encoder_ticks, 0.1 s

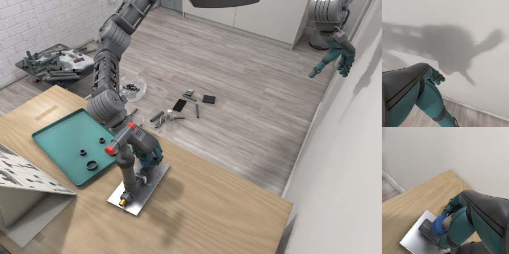R joints 19 47 -9 73 80 -72 -64, 541 -454 82, 0 0 -100, 61 79 0, 42, tips 15 17 125, 24 74 126, 7 74 126, -10 41 66. L joints 114 16 -119 85 98 -100 145, 556 128 317, -3 -6 -100, -8 -100 6, 96, tips 15 12 123, 21 -106 124, 4 -106 125, -13 -107 122. Torso joints 385. Base. Camera 1078 -514 766, -66 25 -71, 31 95 5
2262,2582,1947,2875,2956,1227,1318,42,15,17,125,24,74,126,7,74,126,-10,41,66,3341,2230,697,3011,3158,905,3698,96,15,12,123,21,-106,124,4,-106,125,-13,-107,122,385,0,0,2048

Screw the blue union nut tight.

2254,2582,1950,2882,2951,1237,1334,27,16,30,122,23,71,124,7,71,123,-10,41,63,3341,2231,697,3011,3158,905,3697,96,15,12,123,21,-106,124,4,-106,125,-13,-107,122,385,0,0,2048
